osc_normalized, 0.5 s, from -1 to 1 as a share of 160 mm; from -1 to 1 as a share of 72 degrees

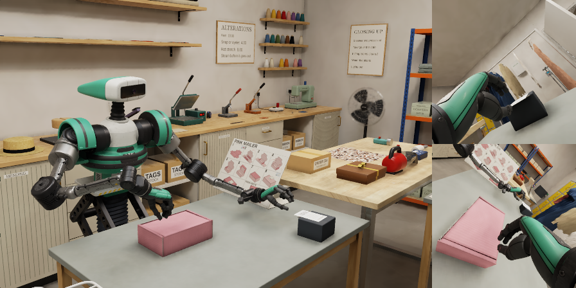R 507 -121 147, 2 18 -98, 12 97 19, 5, tips 15 37 124, 24 57 126, 6 57 125, -10 40 66, -21 39 60. L 685 423 101, 91 5 -41, -41 -2 -91, 30, tips 15 -25 124, 24 -69 126, 6 -69 126, -10 -40 66, -22 -39 59. Base. Camera 1655 -1031 726, -68 70 -21, 72 70 1

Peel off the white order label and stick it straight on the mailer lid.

[0.000, 0.000, 0.000, 0.000, 0.000, 0.000, 0.88, 0.000, 0.000, 0.000, 0.000, 0.000, 0.000, 0.000, 0.000, 0.000, 0.000, 0.000, 0.000, 0.000, 0.000, 0.000, 0.050, 0.004, -0.080, 0.002, 0.009, 0.000, 0.38, 0.000, 0.000, 0.000, 0.000, 0.000, 0.000, 0.000, 0.000, 0.000, 0.000, 0.000, 0.000, 0.000, 0.000, 0.000, 0.000, 0.000, 0.000]
